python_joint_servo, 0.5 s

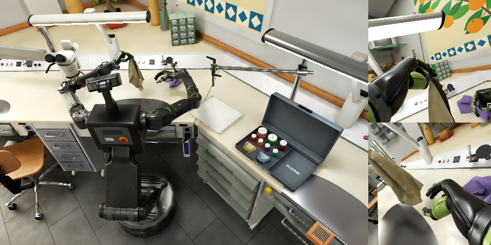R joints 78 46 -74 69 143 -57 2, 573 -132 138, -38 82 -42, 91 41 0, 33, tips 15 23 124, 24 71 125, 6 71 125, -10 40 66, -21 39 60. L joints 95 42 -72 115 27 -50 87, 561 27 335, 62 -55 -55, -64 4 -76, 0, tips 19 -54 119, 31 -56 126, 5 -43 120, -10 -43 56, -22 -42 51. Torso joints 357. Base. Camera -938 -536 1235, 69 10 -71, 8 -99 -6
right.servo_j([1.358, 0.796, -1.293, 1.203, 2.498, -0.994, 0.042])
right.gripper.move(0.033)
right.move_thumb(0.015, 0.023, 0.124)
right.move_index(0.024, 0.071, 0.125)
right.move_middle(0.006, 0.071, 0.125)
right.move_ring(-0.010, 0.040, 0.066)
right.move_little(-0.021, 0.039, 0.060)
left.servo_j([1.656, 0.729, -1.257, 2.003, 0.465, -0.867, 1.520])
left.gripper.move(0.000)
left.move_thumb(0.019, -0.054, 0.119)
left.move_index(0.031, -0.056, 0.126)
left.move_middle(0.005, -0.043, 0.120)
left.move_ring(-0.010, -0.043, 0.056)
left.move_little(-0.022, -0.042, 0.051)
torso.move(0.357)
base.move(0.000, 0.000, 0.000)

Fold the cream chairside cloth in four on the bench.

right.move_little(-0.021, 0.039, 0.059)
left.servo_j([1.657, 0.729, -1.257, 2.004, 0.466, -0.867, 1.519])
left.move_thumb(0.020, -0.075, 0.106)
left.move_index(0.020, -0.037, 0.117)
left.move_middle(0.005, -0.036, 0.116)
left.move_ring(-0.011, -0.043, 0.056)
left.move_little(-0.021, -0.041, 0.051)
